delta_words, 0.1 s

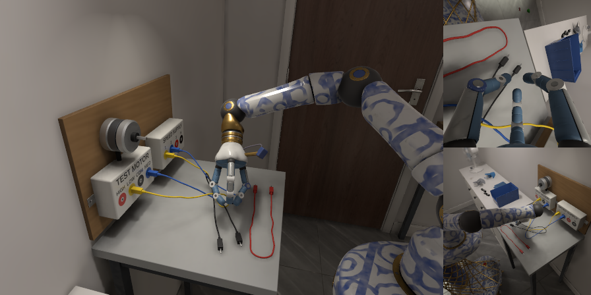R 27 414 557, -4 70 -71, -87 -37 -32, 25, tips 0 -20 147, 18 10 147, -18 10 147. Camera 505, 1 43 90, 100 -2 0

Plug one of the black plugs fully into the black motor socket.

R right 10 down 16 near 2 tipnear 2 ccw 9 open 1m500501500
